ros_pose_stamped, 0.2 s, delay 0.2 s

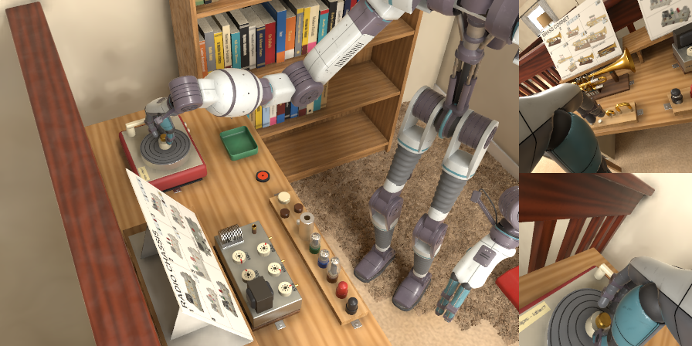R 643 -609 141, 2 1 -100, -6 -100 -1, 33, tips 21 31 153, 34 85 154, 9 85 154. L 556 356 212, 0 0 -100, -100 0 0, 119, tips 21 14 152, 30 -130 154, 6 -130 154. Base. Camera 1369 478 1404, -48 -45 -75, -68 73 0
right_pose: {position: {x: 0.6426, y: -0.6092, z: 0.1411}, orientation: {x: -1.000, y: 0.029, z: -0.010, w: 0.004}}
right_gripper: {position: 0.0335}
right_thumb: {thumb_x: 0.0214, thumb_y: 0.0309, thumb_z: 0.1531}
right_index: {index_x: 0.0338, index_y: 0.0849, index_z: 0.1542}
right_middle: {middle_x: 0.0092, middle_y: 0.0846, middle_z: 0.1541}
left_pose: {position: {x: 0.5559, y: 0.3560, z: 0.2123}, orientation: {x: -0.707, y: 0.707, z: 0.001, w: 0.002}}
left_gripper: {position: 0.1190}
left_thumb: {thumb_x: 0.0214, thumb_y: 0.0135, thumb_z: 0.1519}
left_index: {index_x: 0.0299, index_y: -0.1296, index_z: 0.1536}
left_middle: {middle_x: 0.0058, middle_y: -0.1301, middle_z: 0.1545}
base: {forward: 0.0000, left: 0.0000, turn_left: 0.000}

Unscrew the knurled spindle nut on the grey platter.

right_pose: {position: {x: 0.6429, y: -0.6085, z: 0.1421}, orientation: {x: -0.984, y: 0.181, z: 0.000, w: -0.006}}
right_gripper: {position: 0.0334}
right_thumb: {thumb_x: 0.0216, thumb_y: 0.0305, thumb_z: 0.1531}
right_middle: {middle_x: 0.0092, middle_y: 0.0845, middle_z: 0.1541}
left_pose: {position: {x: 0.5559, y: 0.3560, z: 0.2123}, orientation: {x: -0.707, y: 0.707, z: 0.000, w: 0.002}}
left_index: {index_x: 0.0300, index_y: -0.1295, index_z: 0.1536}
left_middle: {middle_x: 0.0058, middle_y: -0.1300, middle_z: 0.1545}
